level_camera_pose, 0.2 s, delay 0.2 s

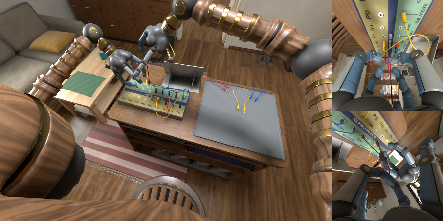R -93 420 585, -55 82 18, -78 -57 25, 0, tips 0 -9 165, 123 0 175, 0 6 166, -116 0 177. L -150 544 568, 61 77 -20, -29 46 84, 51, tips 0 35 179, 35 0 179, 0 -35 179, -35 0 178. Base. Camera 722, 0 83 55, 100 0 0
R477605396445582518422443525000t500500500i500500500m500500500r500500500 L462636392561577480471546584051t500500500i500500500m500500500r500500500 B500500500

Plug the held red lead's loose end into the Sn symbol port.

Rt500508493i506500496m500487491 L473637390561575474469552579036t500491500i491500500m500508500r507500501
